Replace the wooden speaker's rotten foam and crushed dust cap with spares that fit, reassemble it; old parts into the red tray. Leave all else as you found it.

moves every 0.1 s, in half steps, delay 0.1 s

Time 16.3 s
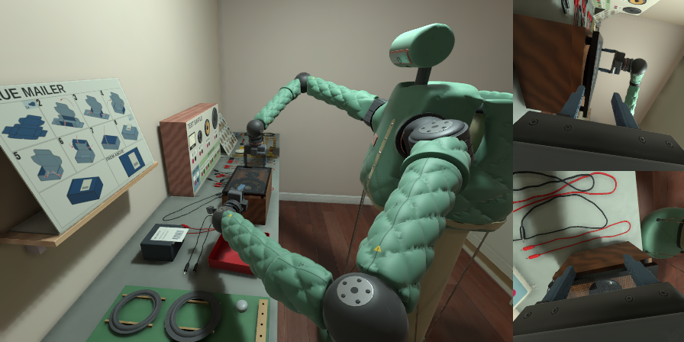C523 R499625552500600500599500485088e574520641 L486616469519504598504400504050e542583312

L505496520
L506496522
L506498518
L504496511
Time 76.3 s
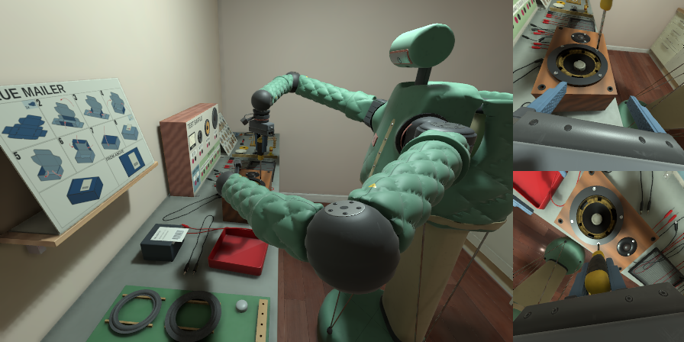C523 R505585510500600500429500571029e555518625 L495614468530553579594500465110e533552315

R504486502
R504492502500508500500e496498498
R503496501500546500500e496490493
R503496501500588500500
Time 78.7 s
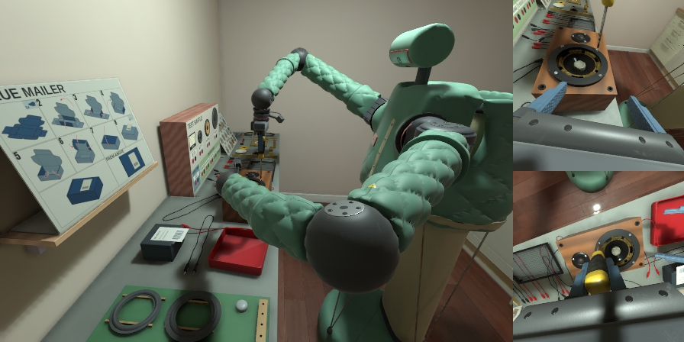C523 R506584510500600501461501408029e562486615 L495614468530553579594500465110e533551315

R503498501501606502500
R501496502500568500500
hold
R504498502500504500500
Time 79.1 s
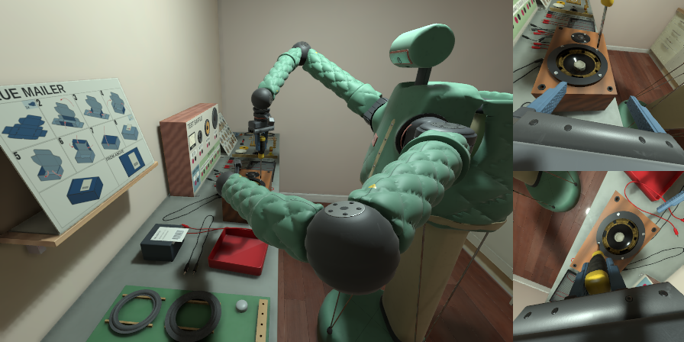C523 R506584510500600501421501439029e563482612 L495614467530553579594500465110e533552315

hold
R503496501
R503498501
R503504501
R503512501e485510495
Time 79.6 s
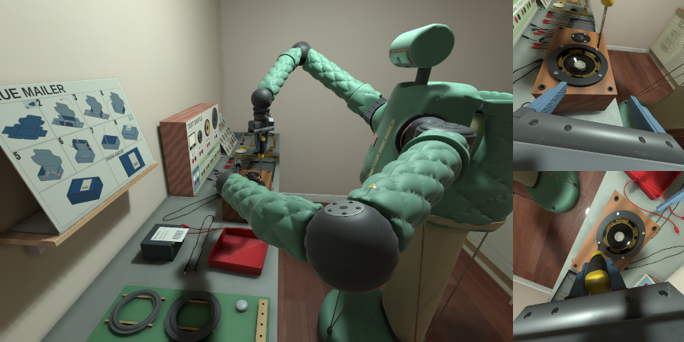C523 R506584510500600501420501440029e563482612 L495614468530553579594500465110e534552315

R502510503e487508494
R504502502500496500500e488510495
R504502502500458500500e486522504
R502502503500414500500
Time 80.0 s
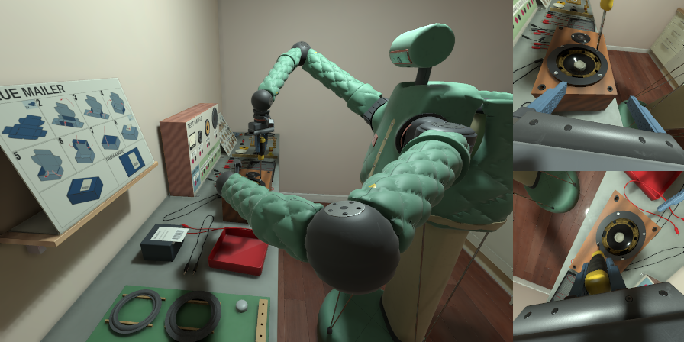C523 R506586510500600501421500439029e562482612 L495614468530553579594500465110e533552315

R502502503499392498500
R502502503499390498500e482548517
R504502502500388500500
R504502502500390500500e484542512
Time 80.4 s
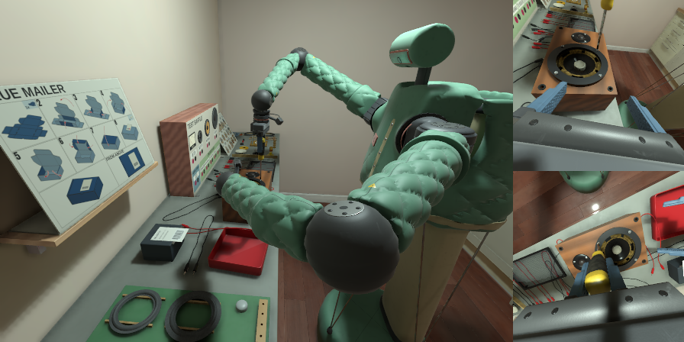C523 R505586510500600500482500402029e561489616 L495614468530553579594500465110e533552315

R504502502500388500500
R502502503500388500500e486542511
R502502503500388500500
R502502503500386500500e486540508
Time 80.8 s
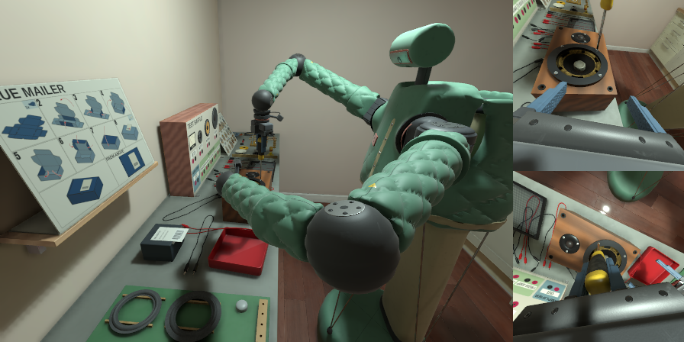C523 R505586510499600500561501420029e559496619 L495614468530553579594500465110e533551315

R502502503500388500500
R502502503500388500500e487536505
R502502503500388500500
R502502503500388500500e488532503
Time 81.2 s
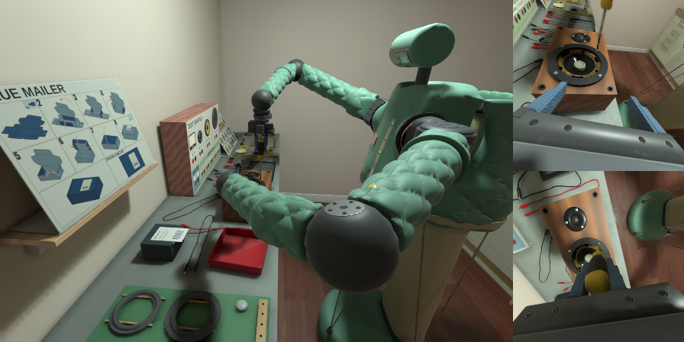C523 R505586510500600500600500492029e558503622 L495614468530553579594500465110e533551315

R502502503500386500500
R503502501500390500500e487532501
R503502501500388500500
R503502501500388500500e487532501
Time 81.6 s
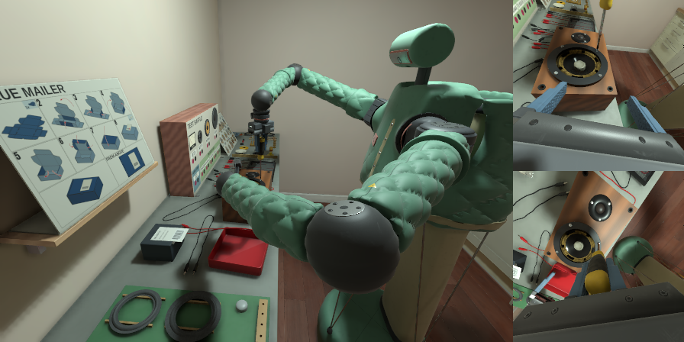C523 R505586510500600499572500569029e557508623 L495614468530553579594500465110e533552315

R504502502500388500500
R504502502500390500500e489528502
R502502503500390500500
R503502501500390500500e489526497
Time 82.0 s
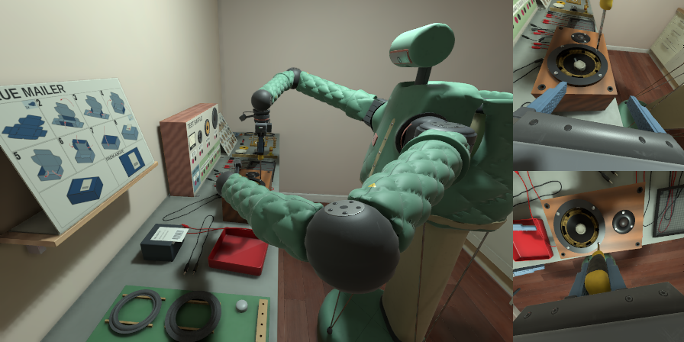C523 R505586510500600500486500599029e556514625 L495614468530553579594500465110e533551315

R504502502500392500500
R504502502499426498500
R502502503499472498500
hold
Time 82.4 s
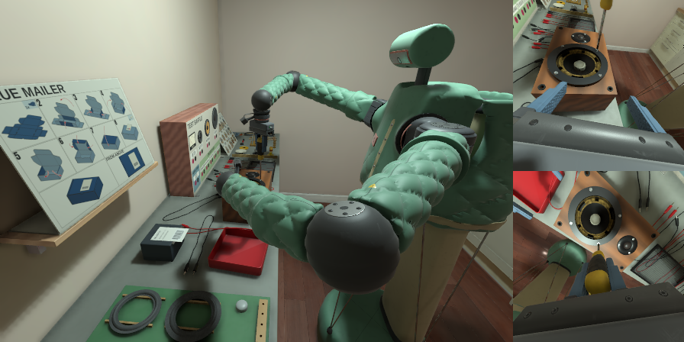C523 R505586510500600500430500571029e556517625 L495614468530553579594500465110e534552315

hold
R504494502
R503486501
R501486502
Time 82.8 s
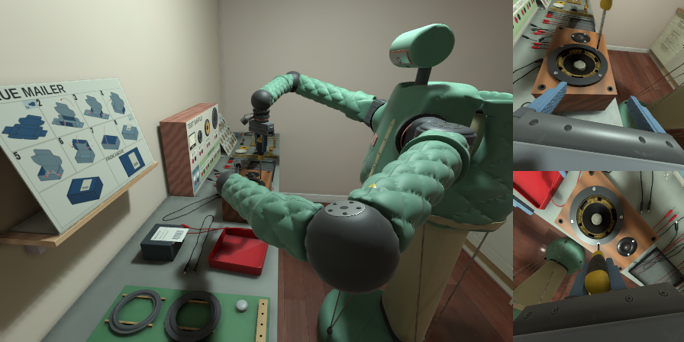C523 R506585510500600500429500571029e556517625 L495614468530553579594500465110e534552315

R504492502500506500500e495498496
R504496502500546500500e497490495
R504496502501588502500
R501498502501606502500e498486492
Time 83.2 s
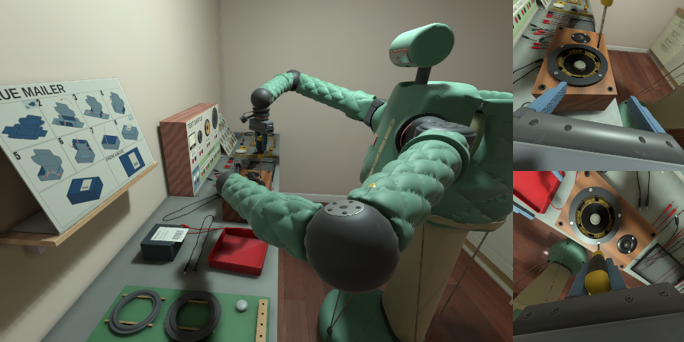C523 R505584510501600500449500586029e556514625 L495614468530553579594500465110e534551315

R501496502498608501500
R504496502498612501500e500482493
R504498502500612500500
R503496501500610500500e497482490
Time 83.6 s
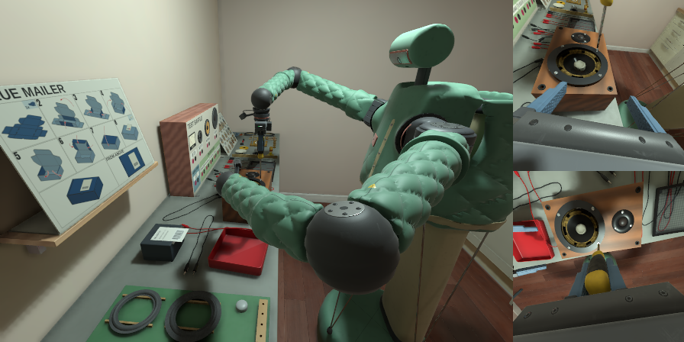C523 R505584510500600500529500596029e557509624 L495614468530553579594500465110e534551315

R503498501500610500500
R501496502498610501500e499482491
R502498503498610501500
R504496502501608502500e497478488
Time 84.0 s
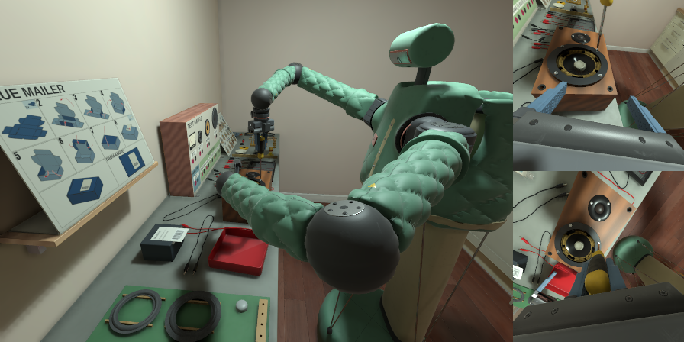C523 R505584510500600499591500542029e559504623 L495614468530553579594500465110e534551315

R504496502500610500500
R503496501500610500500e498476485
R504498502500612500500
R504496502501612502500e497474483
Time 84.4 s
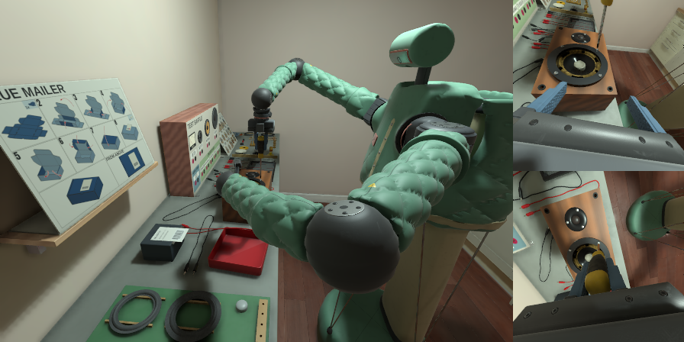C523 R505584510500600500596500472029e559499621 L495614468530553579594500465110e534552315

R504496502501610502500
R503498501500610500500e498472480
R503498501498610501500
R503496501500612500500e499470479
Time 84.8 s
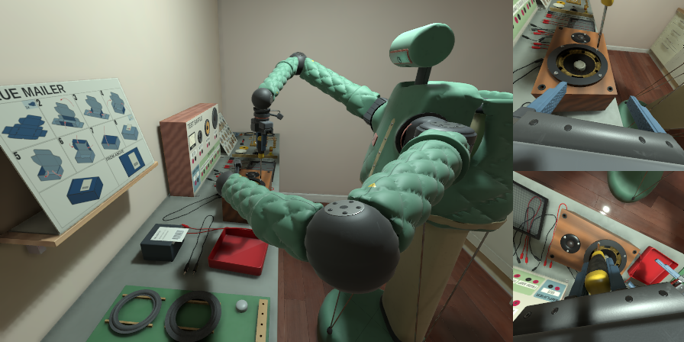C523 R506584510500600500543501410029e561492618 L495614468530553579594500465110e534552315

R504496502500610500500
R503496501501610502500e497468476
R503498501500608500500
R501496502500604500500e498468473
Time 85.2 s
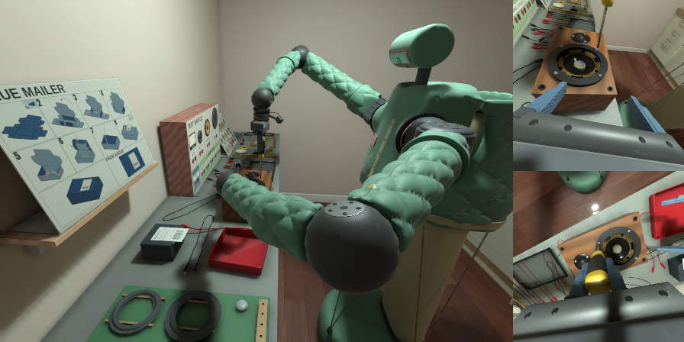C523 R506584510500600501451500413029e563482613 L495614468530553579594500465110e533552315

R502496503500568500500
R504496502500526500500
hold
hold
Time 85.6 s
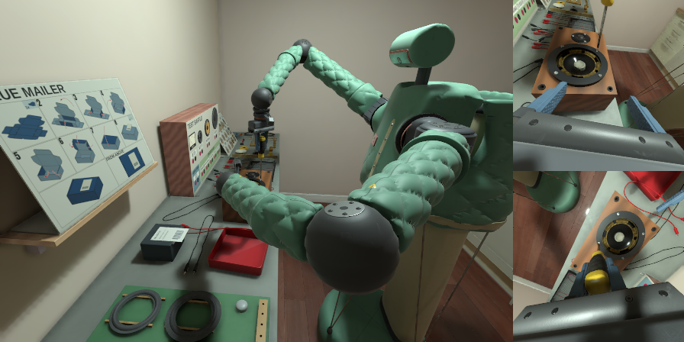C523 R506584510500600501420501440029e564479611 L495614468530553579594500465110e533552315

R501506502
R503512501
R503508501
R504502502500492500500
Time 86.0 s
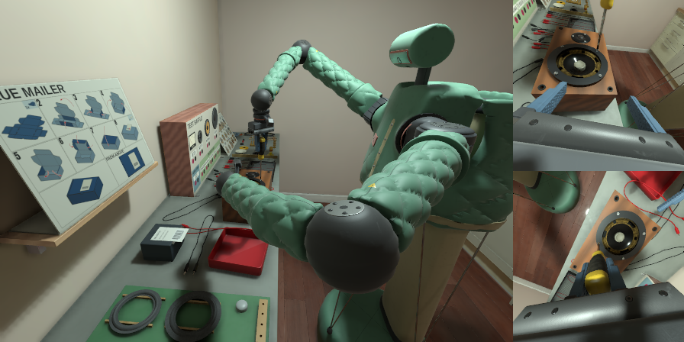C523 R505586510500600500420500439029e563480611 L495614468530553579594500465110e533552315

R504502502500454500500
R504502502500412500500e482538513
R502502503500392500500
R502502503500390500500
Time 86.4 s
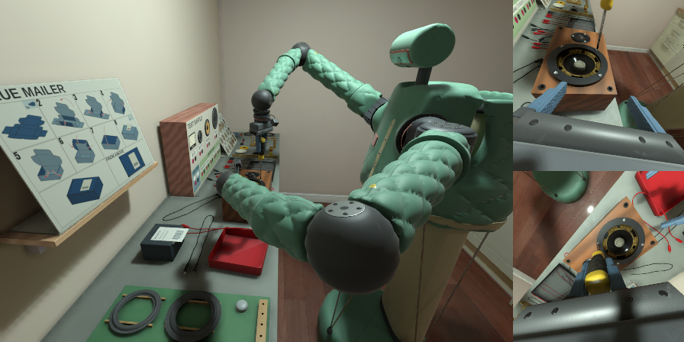C523 R506586510500600501446500416029e562483613 L495614468530553579594500465110e533552315

R504502502500390500500e483546515
R504502502500388500500
R504502502500390500500e483544510
R504502502500388500500
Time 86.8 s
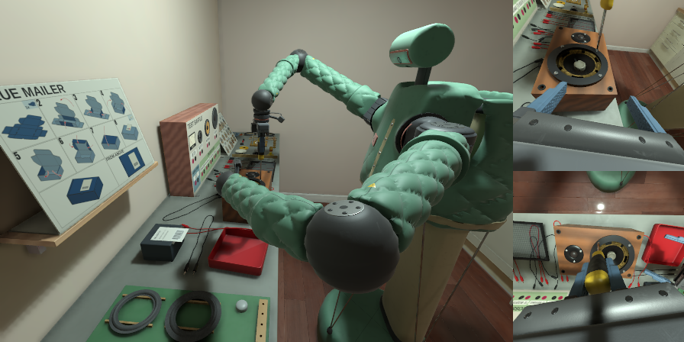C523 R505586510499600500536500407029e560493618 L495614468530553579594500465110e533552315

R502502503500388500500e485538506
R502502503500386500500
R503502501500388500500
R503502501500390500500e485532502
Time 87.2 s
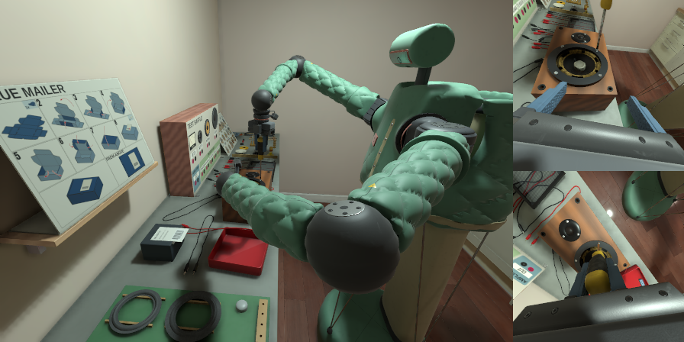C523 R505586510499600499593500464029e559501621 L495614468530553579594500465110e533552315

R503502501500388500500
R504502502500386500500
R504502502500388500500e487536505
R504502502500386500500
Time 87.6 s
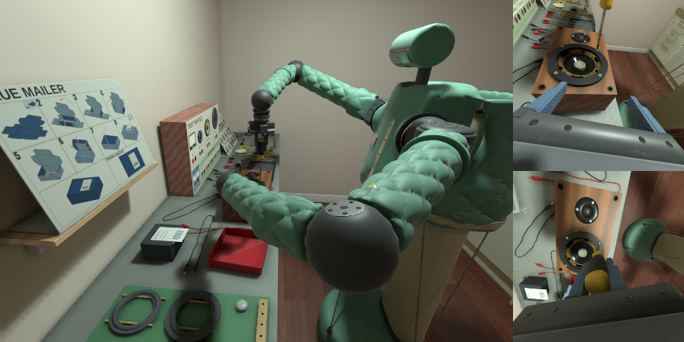C523 R505586510500600500589500546029e558506623 L495614468530553579594500465110e533551315

R503502501500390500500e487530501
R503502501500390500500
R503502501500386500500e488530500
R503502501500388500500
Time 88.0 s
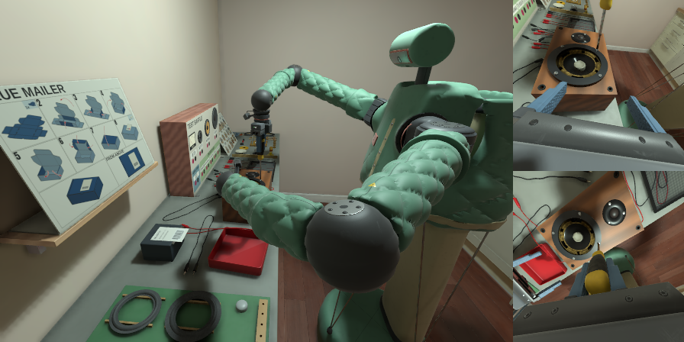C523 R505586510500600500526500597029e557511624 L495614468530553579594500465110e533552315

R503502501500388500500e488530500
R504502502500388500500
R504502502500392500500e490524499
R504500502500428500500
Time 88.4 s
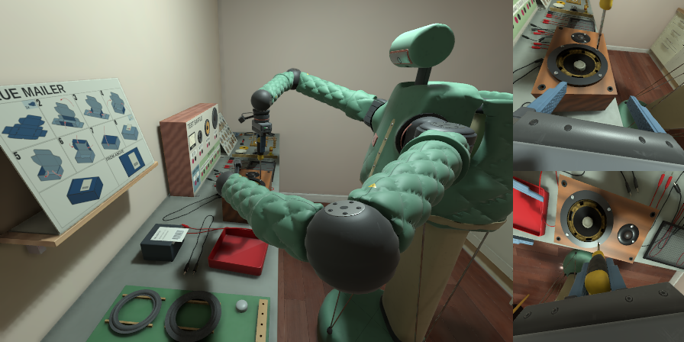C523 R505586510500600500445500584029e556515625 L495614468530553579594500465110e533552315

hold
R503502501500494500500
hold
hold
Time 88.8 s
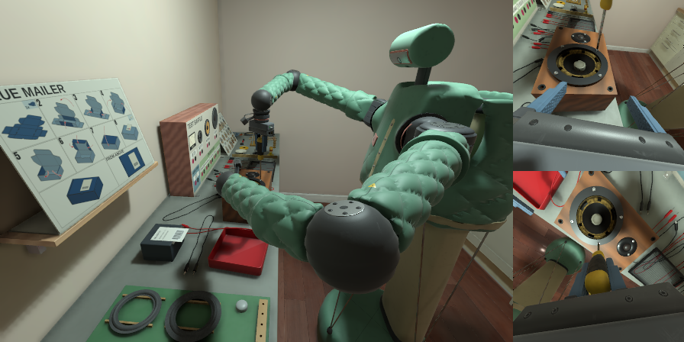C523 R505586510500600500429500571029e556516625 L495614468530553579594500465110e533552315

R504490502
R502480503500504500500
R501482502500524500500
R503490501500548500500
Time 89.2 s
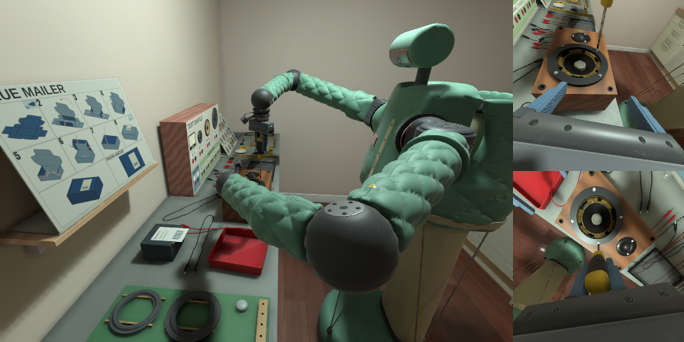C523 R505583510500600500432500573029e556515625 L495614468530553579594500465110e534552315

R499496503500576500500e496490493
R495496503498600501500
R492496502498610501500e497484490
R489496504500614500500e496482489
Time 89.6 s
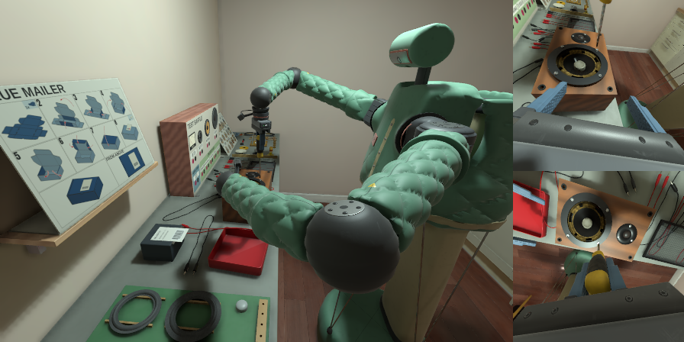C523 R504583510500600500476500597029e557512624 L495614468530553579594500465110e534551315

R487492505500610500500e496478486
R485494506500612500500e495482487
R481494504499610503500e494484485
R480496505499610503500e493484483
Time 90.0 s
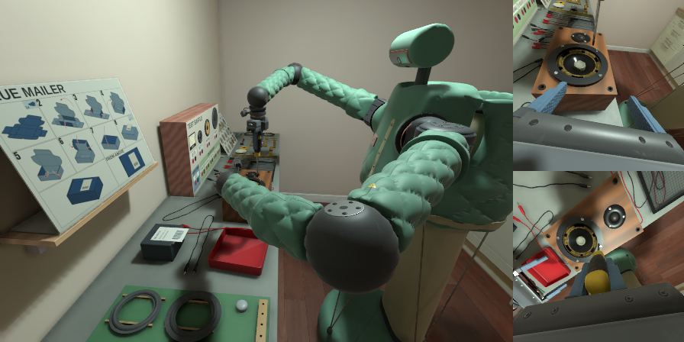C523 R500582511500600500566500575029e557505622 L495614468530553579594500465110e534551315

R480494505500612500500e492482482
R480494505500610500500e491478480
R478496506500610500500e491480480
R476496507501612502500e491480480
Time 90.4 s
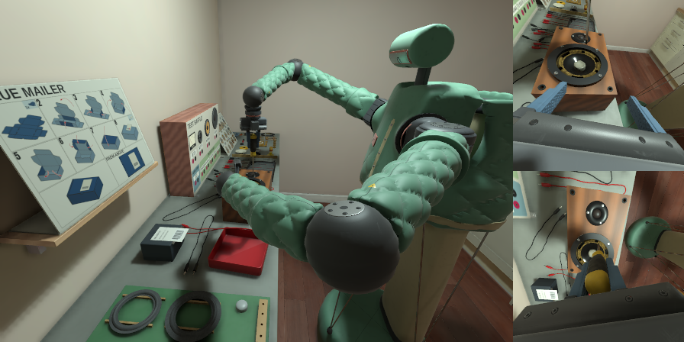C523 R495582512500600500600500500029e557499619 L495614468530553579594500465110e534552315

R478498506501610502500e489482478
R477496504499610503500e488480477
R477498504498612501500e487480475
R478496506500612500500e488478472
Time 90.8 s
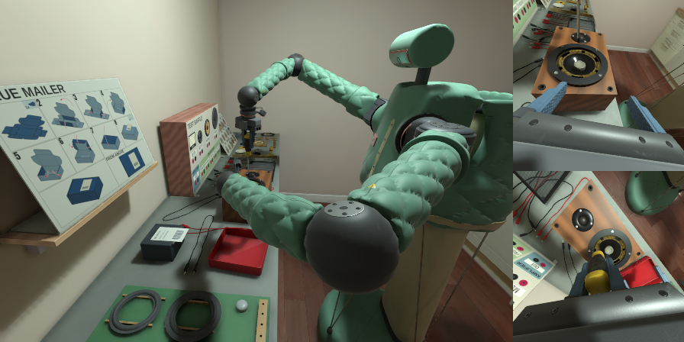C523 R490582513499600500574501432029e557495616 L495614468530553579594500465110e534552315

R480498505500610500500e487478470
R480500505501610502500e486476469
R482498506501610502500e488474468
R484500505500610500500e489476465
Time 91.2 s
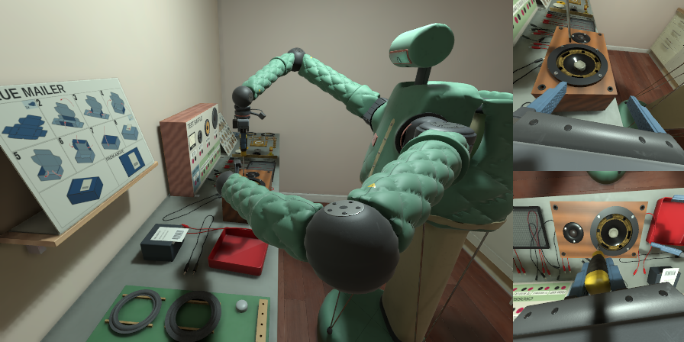C523 R485582513500600501498501400029e556488611 L495614468530553579594500465110e534551315

R486498504500610500500e488474463
R488498503501610502500e489472462
R492498502501610502500e491470461
R495498503500608500500e491478466
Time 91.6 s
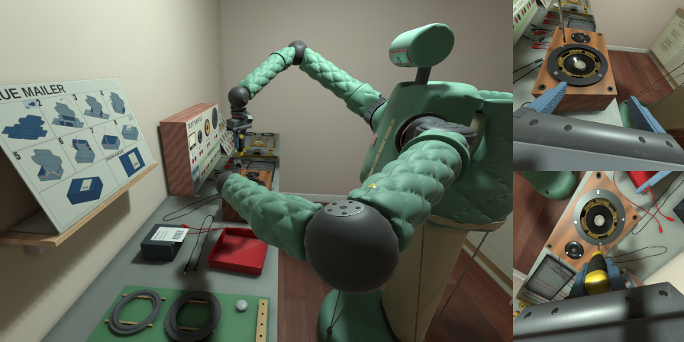C523 R481583514500600501424501435029e557480604 L495614468530553579594500465110e534551315

R497496502498588501500e487508489
R500498504500562500500
R503498505500534500500
R503496501
